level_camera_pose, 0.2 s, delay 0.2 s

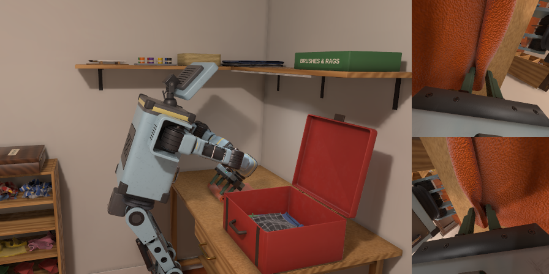R 114 737 1911, -64 74 -19, 72 67 19, 25. L 61 738 2083, -64 75 -19, -72 -67 -21, 25. Base. Camera 767, 0 21 98, 100 -2 0
R528684728436574481572567519025 L515685771436575481428433479025 B500500500

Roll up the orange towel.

R529684728447583484580556522029 L516684771446583484420444477032
